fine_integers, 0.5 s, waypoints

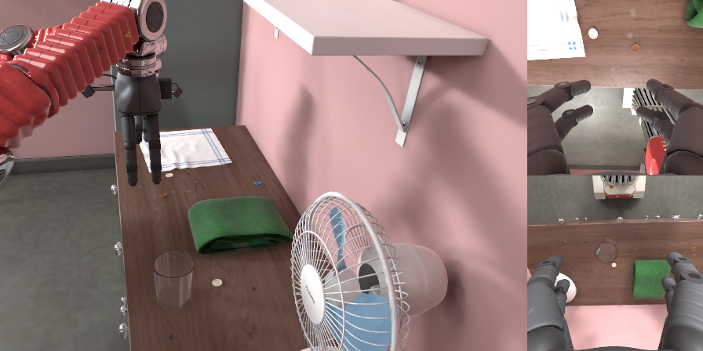R 503 -47 319, 0 0 -100, 0 100 0, 126, tips 18 -74 147, 18 74 147, -18 74 147, -18 -74 147. L 536 348 161, -7 1 -100, 0 -100 -1, 68, tips 18 47 147, 18 -37 139, -18 -37 139, -18 37 139. Camera 463 -781 716, 30 81 -51, 95 -29 9
50337,-4722,31854,5,-31402,-9,12610,1842,-7381,14668,1842,7363,14674,-1842,7363,14674,-1842,-7363,14674,53567,34815,16100,-31345,11,1123,6831,1842,4727,14685,1842,-3704,13853,-1842,-3704,13853,-1842,3703,13853

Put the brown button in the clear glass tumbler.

50331,-4710,31918,8,-31404,-13,12610,1842,-7381,14668,1842,7362,14674,-1842,7362,14674,-1842,-7362,14674,55331,31310,7071,-31384,4,1666,4002,1842,2875,13105,1842,-2488,13085,-1842,-2488,13085,-1842,2488,13085
